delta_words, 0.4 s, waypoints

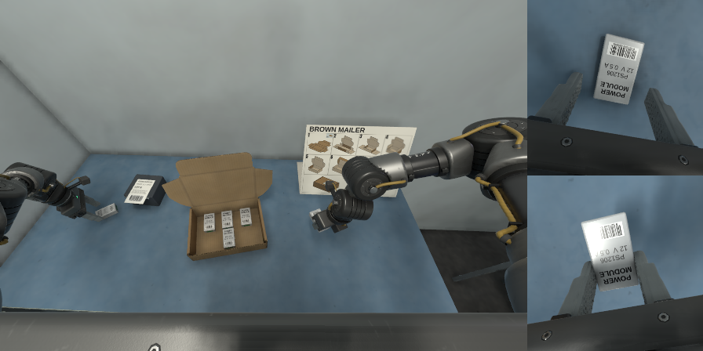R 199 633 288, -8 97 21, 93 0 38, 41. L -662 713 377, 19 97 12, 56 -1 -83, 70. Base. Head 0 52. Camera 752, 0 79 62, 100 0 0

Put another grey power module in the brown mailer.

R right 1 tipaway 0 close 6 L right 4 down 23 away 2 tipaway 0 B500500500
